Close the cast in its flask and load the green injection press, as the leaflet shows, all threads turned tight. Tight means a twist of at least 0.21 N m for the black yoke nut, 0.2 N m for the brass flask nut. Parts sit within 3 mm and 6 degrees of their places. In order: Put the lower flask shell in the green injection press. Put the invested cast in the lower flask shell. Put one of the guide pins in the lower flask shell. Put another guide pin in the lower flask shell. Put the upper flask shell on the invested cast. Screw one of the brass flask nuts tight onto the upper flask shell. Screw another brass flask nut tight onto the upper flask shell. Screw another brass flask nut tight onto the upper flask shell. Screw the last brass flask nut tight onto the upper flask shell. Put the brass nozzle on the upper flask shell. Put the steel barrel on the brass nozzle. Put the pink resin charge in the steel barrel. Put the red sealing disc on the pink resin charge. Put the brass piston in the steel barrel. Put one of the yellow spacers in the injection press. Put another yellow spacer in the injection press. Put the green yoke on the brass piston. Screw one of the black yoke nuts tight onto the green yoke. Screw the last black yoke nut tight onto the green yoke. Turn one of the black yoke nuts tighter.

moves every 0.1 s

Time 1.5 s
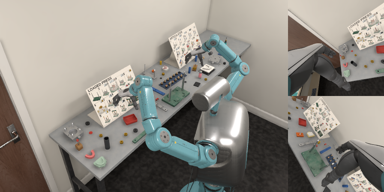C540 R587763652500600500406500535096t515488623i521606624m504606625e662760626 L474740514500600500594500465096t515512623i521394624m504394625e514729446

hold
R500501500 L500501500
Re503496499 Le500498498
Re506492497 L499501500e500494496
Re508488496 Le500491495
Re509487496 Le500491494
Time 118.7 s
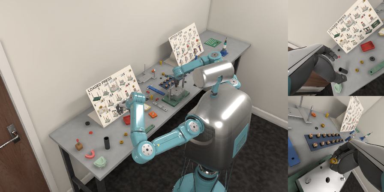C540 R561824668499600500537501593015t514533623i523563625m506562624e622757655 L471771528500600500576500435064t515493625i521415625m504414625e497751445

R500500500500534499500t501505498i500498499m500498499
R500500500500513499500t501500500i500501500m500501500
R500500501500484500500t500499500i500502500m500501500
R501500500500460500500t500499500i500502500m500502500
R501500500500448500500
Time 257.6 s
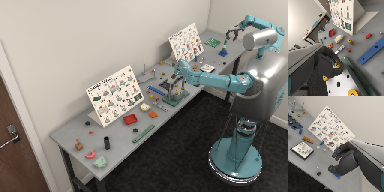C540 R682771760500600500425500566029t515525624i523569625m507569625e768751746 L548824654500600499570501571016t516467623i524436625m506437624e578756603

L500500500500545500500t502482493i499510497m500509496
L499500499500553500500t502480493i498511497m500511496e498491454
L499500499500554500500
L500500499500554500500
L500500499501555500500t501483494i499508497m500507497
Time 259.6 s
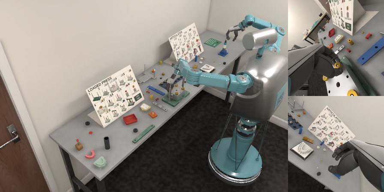C540 R682772760500600500425500566029t515525624i523569625m507569625e768751746 L548824654500600500570500572017t516468623i524436624m506435625e578757603

L500499499500546500500
L500499499500553500500t500482494i499508498e497494453
L500499499500554500500t500480493i499509498
L500499499500555500500t500478492m499511496e503499451
L500500499500555500500t499479492m499510496
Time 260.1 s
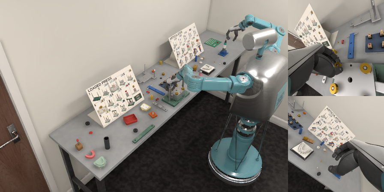C540 R682771760500600500425500566029t515525624i523569625m507569625e768751746 L548824653500600499599500490014t517466623i523438625m506436624e578755580

L499500499500554500500t499482494i499507498m500509497e508502457
L499499499501547500500t499489497i500504499m500506498
L499499499501529500500t500498500i500501500m500501500
L499500500501504500500t500501500i500499500m500499500
L499500500500475500500t500501500i500499500e496498515
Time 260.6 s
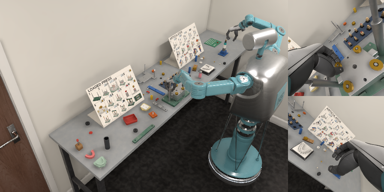C540 R682771760500600500425500566029t515525624i523569625m507569625e768751746 L548823653499600500575501434017t518468624i524437625m506435625e580756567

L500500501500455500500t500501499i500498499m500498499
L499500501500447500500e492497542
L500500501500445500500t500500499i499499500
L500499501500445500500i499500500m500501500e497498551
L500500501499445500500i500501500
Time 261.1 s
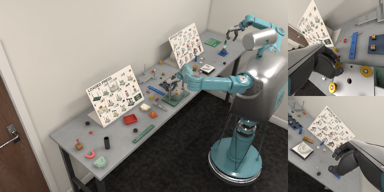C540 R682771760500600500425500566029t515525624i523569625m507569625e768751746 L548823653500600500598500518021t518470623i523434625m506434624e577755587

L500500501499446500500t500499500
L500502501499454500500t498503501i501501501m500502501
L500501501500472500500i501502501m500503501e503503524
L500500500500496501500
L500499500500525501500t500490498i499503499m500504498
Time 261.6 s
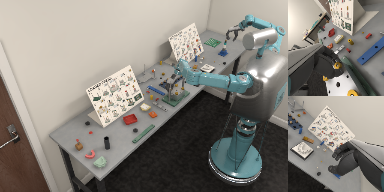C540 R682772760500600500425500566029t515525624i523569625m507569625e768751746 L548824653500600500570500572022t516473624i524436625m506436626e578757603

L501499500500545500500t502476492i498509497m500510495
L501500499500553499500t503471489i498512496m500512494e497494453
L500500499500555500500t501477491i498510496m500510495
L500500498500555500500t500479492i498511496m499511495e503499450
L500499498500554500500t499482494i499509497m499510496
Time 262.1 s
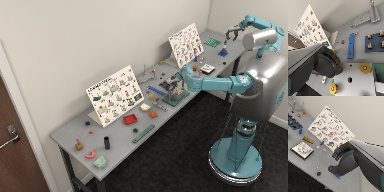C540 R682771760500600500425500566029t515525624i523569625m507569625e768751746 L548824653500600499599500489014t517467623i523438624m506437624e578755580

L500500498500554500500t499484495i499508498m500509497e508502458
L499499498501547500500t499490497i499505499m500506498
L499499498501529500500t500498500i499501500m500501500
L499500499500504500500t500501500i500500499m500500499
L499500500500475499500t500501499i500499499m500499499
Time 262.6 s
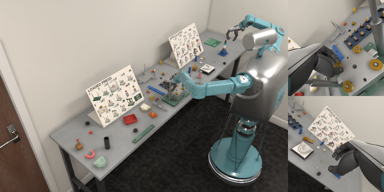C540 R682771760500600500425500566029t515525624i523569625m507569625e768751746 L548823653499600500575500434017t518468624i523437625m506436625e580756567

L500500500500455499500t499501499m500499499e493497530
L499500501500446500500i500499500
L499500501500445501500e494495547
L500500501500445501500i499500500
L500499501500446501500t501499500i499501500
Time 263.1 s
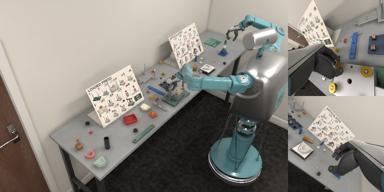C540 R682771760500600500425500566029t515525624i523569625m507569625e768751746 L548823653500600500598500518020t517470623i523435624m506435624e577754587

L500501501499446500500i500501500
L500501501499453500500t498499501i501501501m501502501e504506542
L500500501500472500500t498503501i501497501
L500499500500497500500t499499500i500499500m500499500
L500500500500525500500t501485495i499507498m499506497
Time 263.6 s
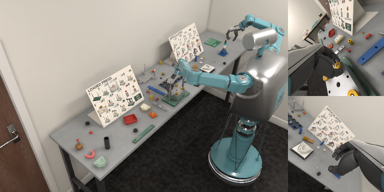C540 R682771760500600500425500566029t515525624i523569625m507569625e768751746 L548823654500600500570500572022t515471624i524434625m507435625e578757603

L500500499500545500500t503473490i498514496m499511495
L500500499500553500500m500512496e498491453
L500499499500555500500t501476490i498512496
L500499499500555500500m500510496
L500500499500555500500t500479492i499510497m500509496
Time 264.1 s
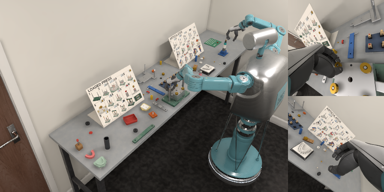C540 R682771760500600500425500566029t515525624i523569625m507569625e768751746 L548824653500600499599500490014t517466623i523437625m506438624e578755580

L499500499500555500500t499482493i499509497m500508496e508501456
L499499499501547500500t499489496i499505498m500505498
L499499500501528500500t500498500i499501500m500501500
L499499501501504500500t500501500i499499500m500499500
L500500501500475500500t500501500i500499500
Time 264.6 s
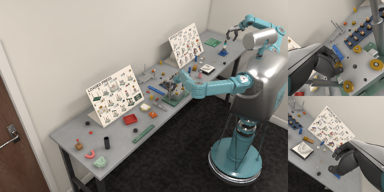C540 R682771760500600500425500566029t515525624i523569625m507569625e768751746 L548823653499600500575500434017t518469624i523436625m506437624e580755567

L500500501500455500500t500500499i500499500m500498500e493497529
L500500501500447500500
L500500501500445500500
L500500501500445500500i500501500e496500551
L499500501500445501500
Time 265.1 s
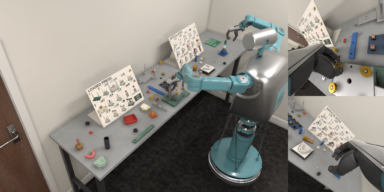C540 R682771760500600500425500566029t515525624i523569625m507569625e768751746 L548824653500600500598499518020t517469623i524435625m506435625e577755587

L499500501499445501500e503503550
L500500501499454500500
L501500500499474500500
Lm500501500
hold
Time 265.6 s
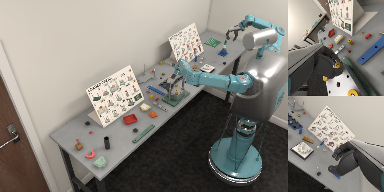C540 R682771760500600500425500566029t515525624i523569625m507569625e768751746 L548824654500600499569500573019t517469623i524436625m506435625e578757603

hold
L500500500500499500500t498505501i500499500m501503500
L500500500501501500500t499495499i499504499m500503499
L500500500501519499500t500486497i499508498m500507498
L500499500500540499500t501482495i499509498m500508497
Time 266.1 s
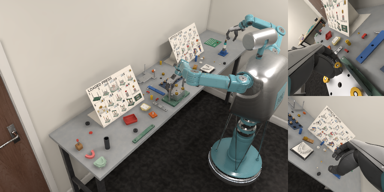C540 R682771760500600500425500566029t515525624i523569625m507569625e768751746 L548824653501600500581499559016t517467623i523437625m506436625e578757601

L501499499500552500500t501482494i499510497m500509496e497492456
L500500499500554500500t501482493m500509496
L500500499500554500500t501479492i498512496m500512495
L500499499501554500500e506500451
L500500499501554500500t501481493i498511497m500511496
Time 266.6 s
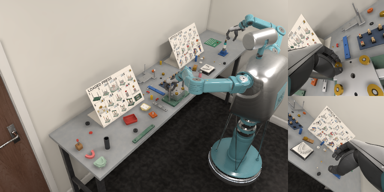C540 R682771760500600500425500566029t515525624i523569625m507569625e768751746 L548824653500600500594500466014t517467623i524438625m506437624e578755576

L500500500500551500500t500486496i499508498m500508498
L500499500500534500500t500495499i500503499m500503499
L500499500500512500500t500501500i500499500m500500499
L500500500500484499500m500499499
L501500501500461499500t500501499i499498499m500499499e494496523
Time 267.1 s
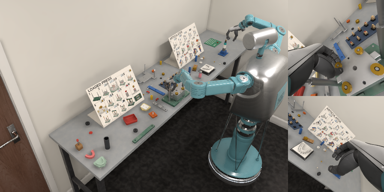C540 R682771760500600500425500566029t515525624i523569625m507569625e768750746 L548823653501600500584499446018t517469624i524436625m507435625e580756568

L500500501500449500500
L499500501500446501500
L499500501500446501500e495499549
L500500501500446501500
L500500501499445500500t499502501i500498501m500499501
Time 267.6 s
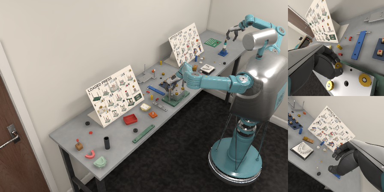C540 R682771760500600500425500566029t515525624i523569625m507569625e768751746 L548823653500600501592500538020t516470623i524435624m507435624e577755590

L500500501499447500500t499496500i500501500m500502500e504506546
L501500500499464500500t501483495i499507498m499507497
L501500500t503470488i498515495m499515494
L500500499500514500500t504468485i498515494m499517492
L500500499500539500500t503471487i498515495m499517493
